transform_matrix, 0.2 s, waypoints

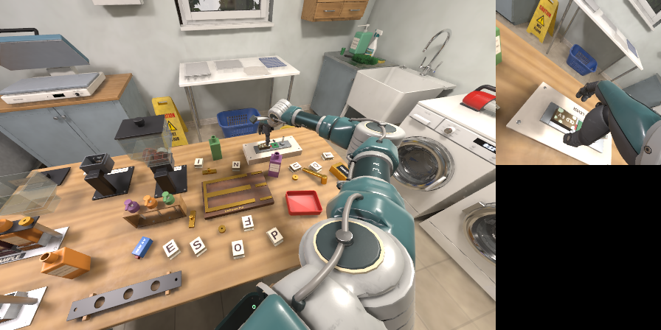R 561 -561 118, 0 0 -100, 90 -45 0, 77, tips 15 1 124, 24 92 125, 7 93 126, -10 40 66, -21 39 60. Base. Head -41 47. Camera 113 -59 634, 51 -45 -73, -66 -75 0
matrix: 0.446 0.895 -0.001 0.561 0.895 -0.446 -0.005 -0.561 -0.005 0.001 -1.000 0.118; gripper: 0.077; thumb: 0.015 0.001 0.124; index: 0.024 0.092 0.125; middle: 0.007 0.093 0.126; ring: -0.010 0.040 0.066; little: -0.021 0.039 0.060
base: 0.000 0.000 0.000
head: -0.720 0.820

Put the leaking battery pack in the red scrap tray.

matrix: 0.448 0.894 0.002 0.561 0.894 -0.448 -0.005 -0.561 -0.003 0.003 -1.000 0.115; gripper: 0.078; thumb: 0.015 0.000 0.124; index: 0.024 0.093 0.125; middle: 0.007 0.092 0.126; little: -0.021 0.039 0.059
